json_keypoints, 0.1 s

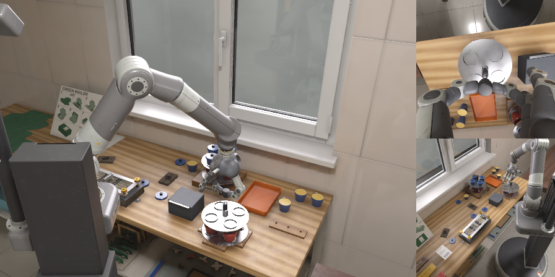R 200 -495 195, 0 0 -100, 65 76 0, 23, tips 0 -25 157, 30 96 176, 0 21 159, -30 95 176. Base. Camera -1019 -420 1098, 88 -1 -48, -1 -100 0
{"arm": {"points": [200.2, -495.1, 315.0, 186.4, -511.1, 194.9, 214.0, -478.5, 195.0], "thumb": [0.0, -25.0, 156.8], "index": [30.3, 95.6, 176.2], "middle": [0.0, 21.0, 159.0], "ring": [-30.3, 94.7, 176.1]}, "base": [0.0, 0.0, 0.000]}

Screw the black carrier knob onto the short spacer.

{"arm": {"points": [198.5, -494.3, 303.0, 189.5, -504.9, 183.0, 207.6, -483.4, 183.0], "thumb": [0.0, -8.7, 148.6], "index": [30.3, 96.3, 175.5], "middle": [0.0, -4.2, 144.4], "ring": [-30.3, 94.4, 176.3]}}
